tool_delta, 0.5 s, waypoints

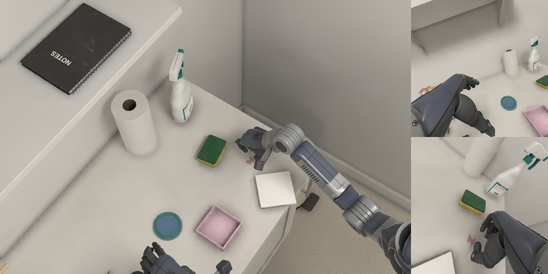R 65 1487 770, 0 100 0, -78 0 63, 14, tips 17 26 107, 17 67 107, 6 43 74, -10 40 66, -21 39 60. L -148 1264 368, -6 88 47, 80 32 -50, 96, tips 15 12 123, 21 -106 124, 4 -106 125, -13 -107 122, -28 -104 102. Camera 1523, -5 87 49, 100 5 0

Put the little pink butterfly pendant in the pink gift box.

R501500542500500500501t501500499i500500500m500500500r500500500l500500500 L500500500500500500500
